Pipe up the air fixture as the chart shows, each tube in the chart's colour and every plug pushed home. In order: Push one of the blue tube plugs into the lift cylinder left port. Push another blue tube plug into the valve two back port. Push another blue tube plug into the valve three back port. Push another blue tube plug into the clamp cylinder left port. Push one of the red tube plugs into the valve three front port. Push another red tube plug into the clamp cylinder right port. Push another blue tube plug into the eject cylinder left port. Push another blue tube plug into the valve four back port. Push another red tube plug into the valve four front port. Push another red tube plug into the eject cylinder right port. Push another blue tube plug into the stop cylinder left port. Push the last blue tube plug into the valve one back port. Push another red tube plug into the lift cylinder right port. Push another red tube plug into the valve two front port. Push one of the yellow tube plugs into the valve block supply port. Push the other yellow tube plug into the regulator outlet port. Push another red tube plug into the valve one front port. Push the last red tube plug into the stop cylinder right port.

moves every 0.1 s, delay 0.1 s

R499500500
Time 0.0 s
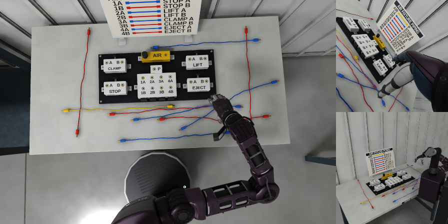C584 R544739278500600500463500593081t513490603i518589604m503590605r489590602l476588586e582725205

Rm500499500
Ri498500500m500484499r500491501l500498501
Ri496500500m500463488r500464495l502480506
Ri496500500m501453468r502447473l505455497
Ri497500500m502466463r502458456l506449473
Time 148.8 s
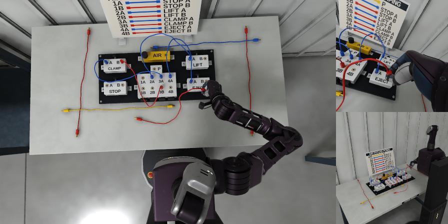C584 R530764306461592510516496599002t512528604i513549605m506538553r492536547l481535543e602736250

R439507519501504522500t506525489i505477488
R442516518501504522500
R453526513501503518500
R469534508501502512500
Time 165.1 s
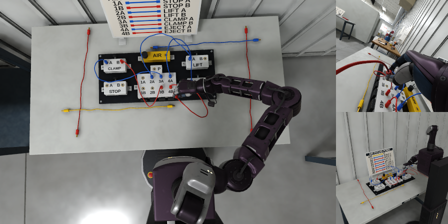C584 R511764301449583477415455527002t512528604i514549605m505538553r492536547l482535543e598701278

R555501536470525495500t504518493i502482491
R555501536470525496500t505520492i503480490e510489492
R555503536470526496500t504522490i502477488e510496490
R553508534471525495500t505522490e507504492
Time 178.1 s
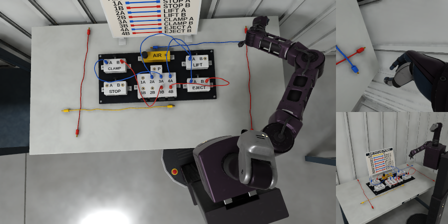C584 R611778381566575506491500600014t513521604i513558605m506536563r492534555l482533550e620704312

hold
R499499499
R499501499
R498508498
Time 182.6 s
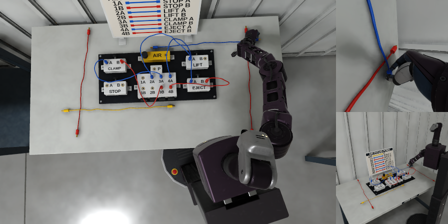C584 R613812381568573505493500600002t513529604i513550605m506537556r492534550l483533545e599729311

R501478499t503523490i504477489r500501498l500501498
R504466499501500500500t504524490i505477489m500501498
R507459497502500501500r499501499e534466503
R512449497504499501500e540461499
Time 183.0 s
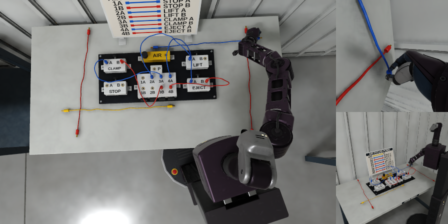C584 R614803381568573505493500600001t513530604i513550605m506537553r492535548l482534543e609720313

R516441496506498501500e545458492
R520435496508498501500r500501499l500501499
R521433496508498501500
R522432496508498501500
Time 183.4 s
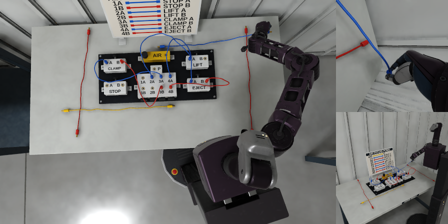C584 R620782380566574513490491599002t513530604i513550605m506538553r491535547l482535543e626705307

R522433496508498500500
R522433496509498500500
R521433496509498501500
R520434495508498501500
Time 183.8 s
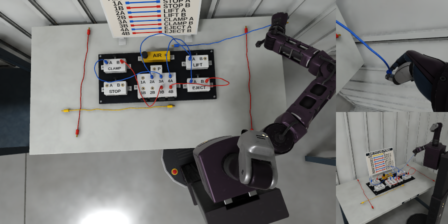C584 R629756380565572523487480597002t513530604i513550605m506538553r492536547l482535542e639696296

R519438494507498501500
R518443493507498500500
R516448493507498501500
R514450492507499500500
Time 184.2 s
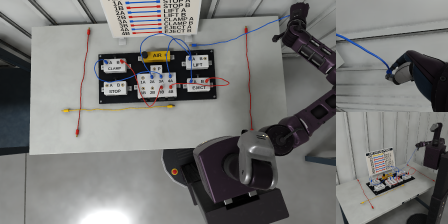C584 R636733378564570532485471595002t513530604i513550605m506538553r492536547l482535542e647691285

R513451492506499501500
R513451491506499500500
R514451491506498501500
R514451490506498500500
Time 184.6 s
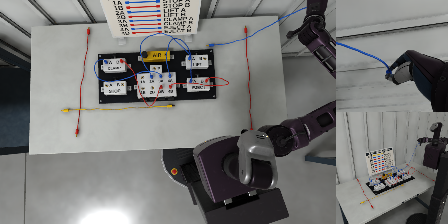C584 R641715375562568538484463592002t513530604i513550605m506538553r492536547l482535542e651690276

R514451490506498501500
R513451491506498501500e505502487
R513451491507498501500e505502489
R513451491507499500500e503502492
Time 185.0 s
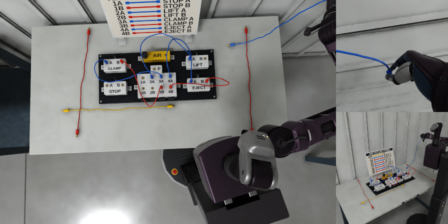C584 R647696372560566545482456588002t513530604i513550605m506538553r492536547l482535542e653690271

R514450491507499500500e503500494
R513451491506499500500e502499498
R512454491506498501500e501498499
R510461492505499500500e501497501
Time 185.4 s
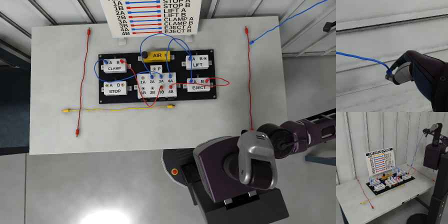C584 R652678368559562552480449584002t513530604i513550605m506538553r492536547l482535542e653690269

R507470494504499500500e501498502
R504483497
hold
hold
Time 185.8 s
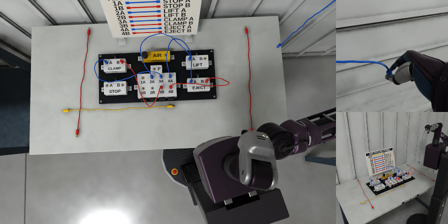C584 R655668367558560555480445581002t513530604i513550605m506538553r492536547l482535542e653689270

hold
hold
hold
R497500500
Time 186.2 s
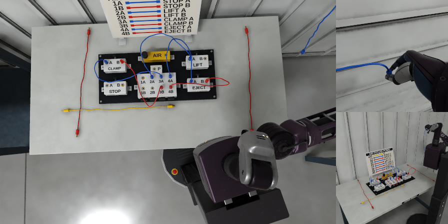C584 R655668367558560555480445581002t513529604i513550605m506538553r492536547l482535542e653689270

hold
hold
hold
hold
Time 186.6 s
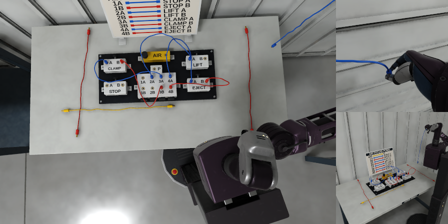C584 R655668367558560555480445581002t513529604i513550605m506538553r492536547l482535542e653689270

hold
hold
B499503499
B498509497
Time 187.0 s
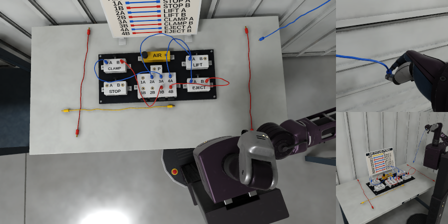C584 R655668367558560555480445581002t514529604i513550605m506538553r492536547l482535542e653689270

B497516495
B495522493
B493529490
B492536488
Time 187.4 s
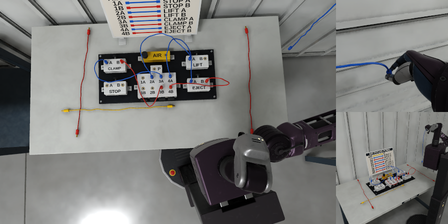C584 R651668362559560554481445581002t514529604i513550605m506538553r492536547l482535542e646689263

B491542486
Rt502523490 B490547484
B488552482
B487557481
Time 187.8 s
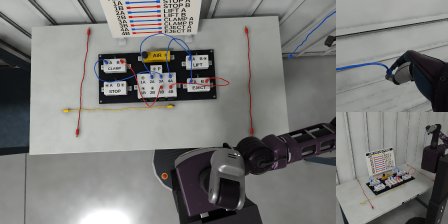C584 R641668348561560552484445582002t513529604i513550605m506538553r492536547l482535542e631689249

B486563479
B486566478
B486569477
B485571476
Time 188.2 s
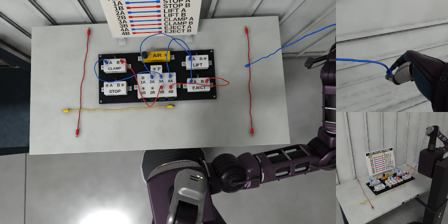C584 R625668329564560548489445583002t513529604i513550605m506538553r492536547l482535542e609689231

B485573476
B484575475
B484576475
B484576475
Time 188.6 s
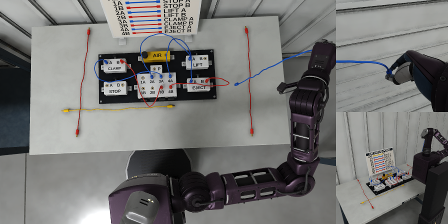C584 R606668309567560543495445583002t513529604i513550605m506538553r492536547l482535542e582689211

B484574475
B485572476
B485571476
B486569477
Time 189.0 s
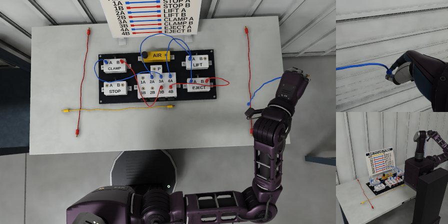C584 R584668289570560539501445583002t513529604i513550605m506538553r492536547l482535542e554689194

B486566478
B487560480
B487556481
B489552483
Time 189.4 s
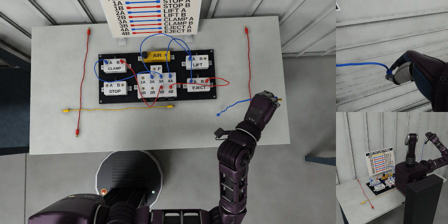C584 R564667274573560534506445583002t513529604i513550605m506538553r492536547l482535542e529689181

B490546485
B491541486
B492535488
B494528491
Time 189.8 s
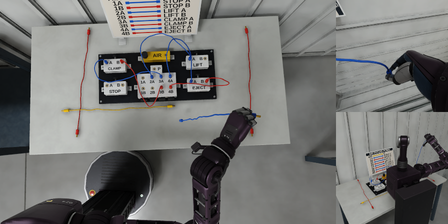C584 R550668264574560531510445583002t513529604i513550605m506538553r492536547l482535542e512689173

B495521493
B497514495
B498508497
hold
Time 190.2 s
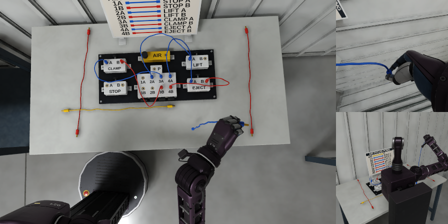C584 R544668259575560529511445583002t513529604i513550605m506538553r492536547l482535542e506689170

hold
hold
hold
hold
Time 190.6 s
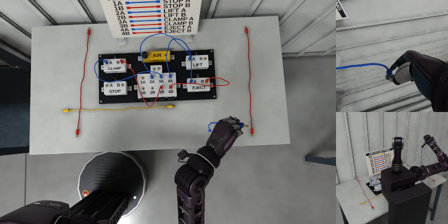C584 R544668259575560529512445583002t513529604i513550605m506538553r492536547l482535542e506689170

hold
hold
hold
hold
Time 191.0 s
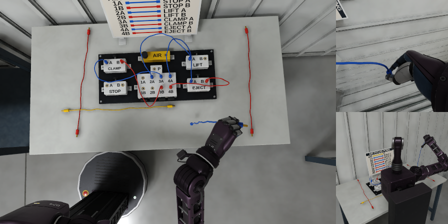C584 R544668259575560529512445583002t513530604i513550605m506538553r492536547l482535542e506689170

hold
hold
hold
hold
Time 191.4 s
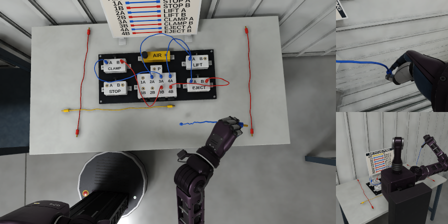C584 R544668259575560529512445583002t513530604i513550605m506538553r492536547l482535542e506689170

hold
hold
hold
hold
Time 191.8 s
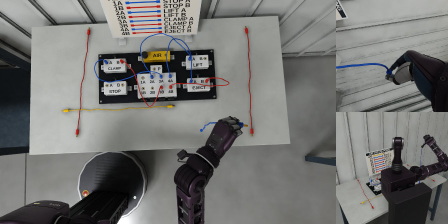C584 R544668259575560529512445583002t513530604i513550605m506538553r492536547l482535542e506689170

hold
hold
hold
R491506504500499503500
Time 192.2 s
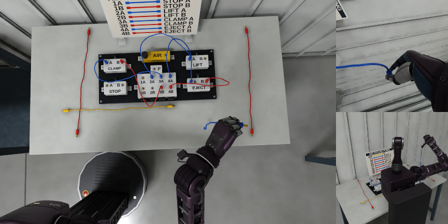C584 R544668259575560529512445583002t513530604i513550605m506538553r492536547l482535542e506689170

R482513508499499506500
R469523514498497511500
R459530519498497514500
R452536522498496517500
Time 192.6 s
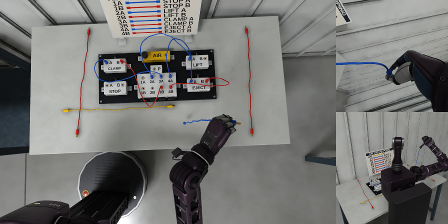C584 R536674263568567530515447584002t513530604i513550605m506538553r492536547l482535542e506689172

R450538524498496518500
R449539524497495518500
R449540524497495518500
R450540524498495518500
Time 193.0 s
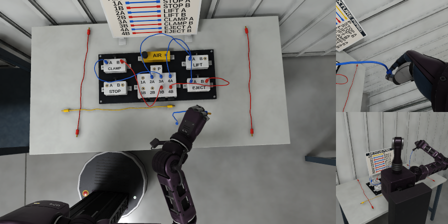C584 R517689272549581531521454586002t513530604i513550605m506538553r492536547l482535542e506687177

R450540524498495519500
R450540523498495519500
R449539523497496518500t504523490
R450539523497496518500
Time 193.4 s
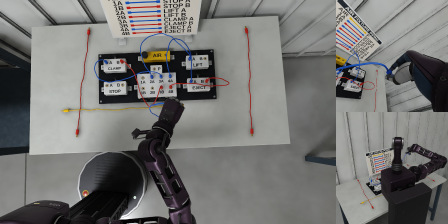C584 R498705281526591531526462589002t513530604i513550605m506538553r492536547l482535542e505687186

R449540524498495518500e495500528
R450541524498495518500e494500528
R450540523498495518500
R451540523498495518500
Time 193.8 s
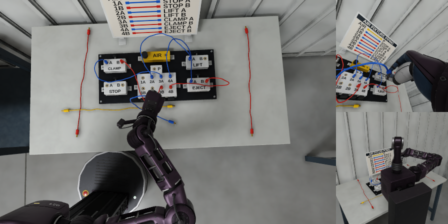C584 R478721290503596529529471591002t513529604i513550605m506538553r492536547l482535542e503687198

R450540524498495519500
R450540524498496518500
R450541524498496518500
R450541523498496518500
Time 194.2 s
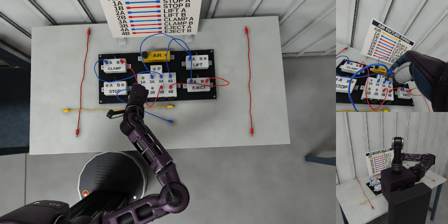C584 R459736299478594525529482594002t513529604i513550605m506538553r492536547l482535542e498693211

R450541524498495518500
R450540523498495518500e476523533
R450541524498496518500
R450542524499496518500
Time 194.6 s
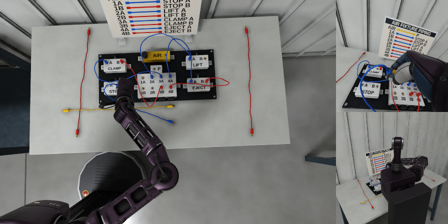C584 R440752308455587520527492596002t513530604i513550605m506538553r492536547l482535542e489702224

R451542523499496518500
R458541520499496516500
R467540516499497513500
R480540510500499507500
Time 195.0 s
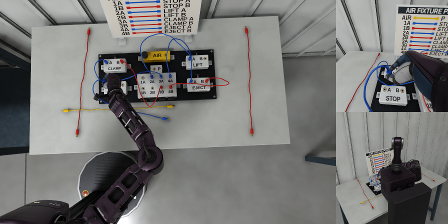C584 R422768317435575515522500597002t513530604i513550605m506538553r492536547l482535542e476712235

R491540504
R498539501
R500535500
R500530500
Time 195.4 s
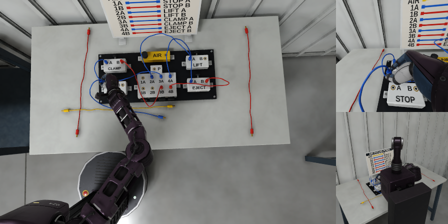C584 R418783318432572514522501598002t513530604i513550605m506538553r492536547l482535542e468720237

R500525500
R500515500
R499506500500500500500
hold
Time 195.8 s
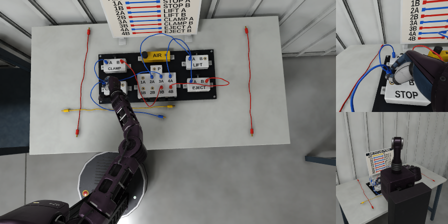C584 R418791319432572515522501598002t513529604i513550605m506538553r492536547l482535542e463722239

R499499499
hold
hold
R502501497502500502500
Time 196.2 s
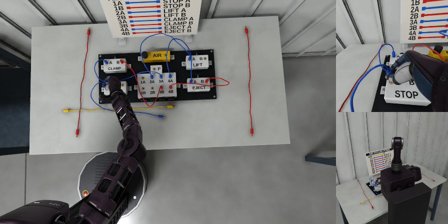C584 R418791319432572514522501598002t513529604i513550605m506538553r492536547l482535542e463721239

R504502496503500503500
R504503496
R501503497501500501500
R499505499
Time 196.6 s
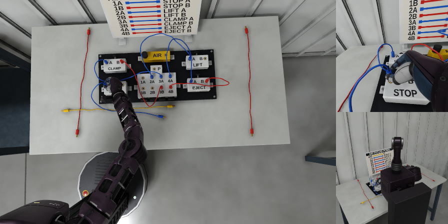C584 R419792318430570516522499598002t513529604i513550605m506538553r492536547l482535542e464723238

R498506499
hold
hold
hold
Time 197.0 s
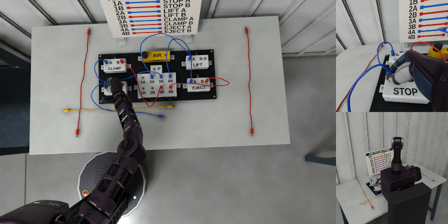C584 R419794318430569516522499598002t514529604i513550605m506538553r492536547l482535542e463724239

hold
hold
R499502499
R499504499
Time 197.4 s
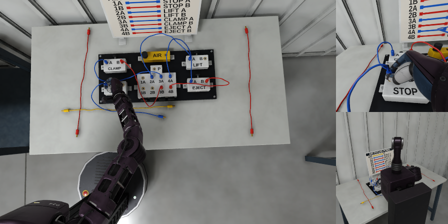C584 R419794318430569516522499598002t514529604i513550605m506538553r492536547l482535542e462724239

R499506499
R499506499
R498506499
R498504499
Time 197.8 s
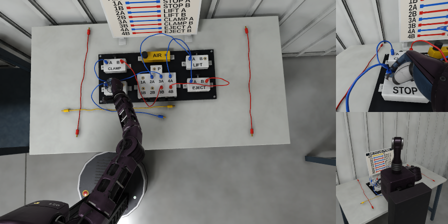C584 R419795318430569517522499598002t515529604i513550605m506538553r492536547l482535542e461724239

R498505498t501523490
R499506498
R498507498
R498508498
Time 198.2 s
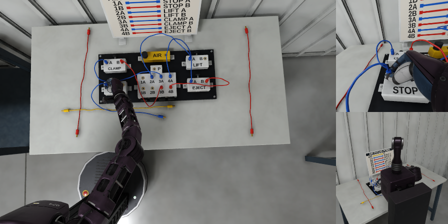C584 R419796318430569517522499598002t515529604i513550605m506538553r492536547l482535542e460725239

R498510498t499523490
R498511497
R498512497
R498512497
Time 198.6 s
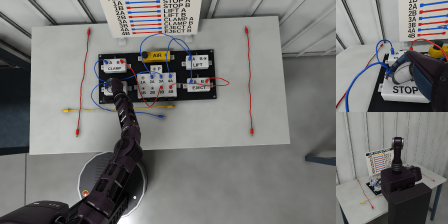C584 R419797318430569517522498598002t516529604i513550605m506538553r492536547l482535542e459726239

R498511497t500524489
R498512497
hold
hold
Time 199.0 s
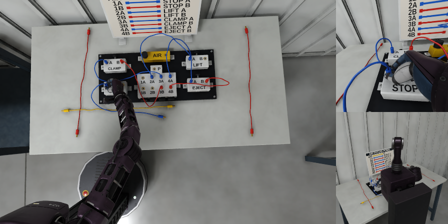C584 R420798318429569517522498598001t518530604i513550605m506538553r492536547l482535542e458726239

hold
R497505498
R497501499
R498499500
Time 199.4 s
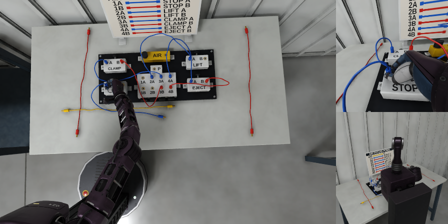C584 R419798318430569517522498598001t517530604i513550605m506538553r492536547l482535542e459726239

R498498500t498523490r500501500
Rt498516493i503483493m500500502r500500501l500499501
Rt497502498i501497498m500500504r500499503l500499503
Rt496493500i499506500m499499508r500499505l501498506
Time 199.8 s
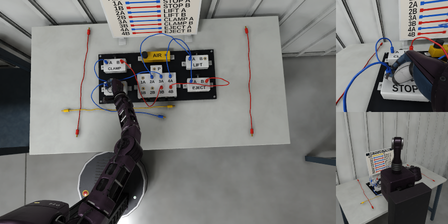C584 R419798318430569516522499598003t516529604i513550605m506537555r492535548l482534544e459726239

Rt496491501i499508501r500499504l500499504
Rt497492501i500508501
Rt499496500i500503500m500500502r500500502l500500501
Rt500499500l500500501
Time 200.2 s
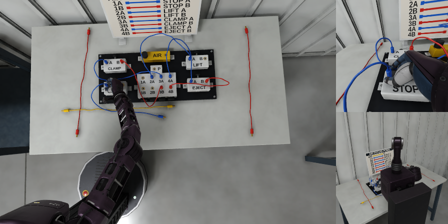C584 R419798318430569516522499598015t512520604i513558605m505536562r492535553l482533548e459725239

Rm500500501r500500502l500500501
Rt500501500l500500501
hold
Rr500499501l501500501
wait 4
R499499498
hold
hold
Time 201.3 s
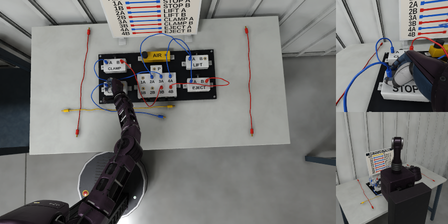C584 R419798318430569516522499598014t512521604i513558605m505536562r492534555l482533550e459726239

hold
R505492497
R510483496
R514470496
R513461496
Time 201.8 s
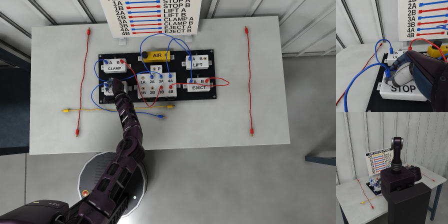C584 R422794317430570516522499598014t512521604i513558605m505536562r492534555l482533550e466722237

R511450496
R508443496
R506440496
R503444497
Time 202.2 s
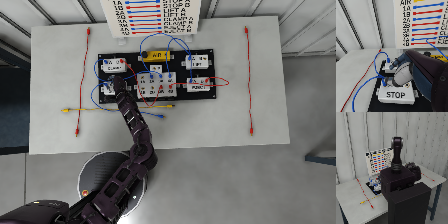C584 R427775316430570517522499598014t512521604i513558605m505536562r492534555l482533550e478712233

R501455497e514467498
R499468498e508473500
R498484498e504485500
Re501495500
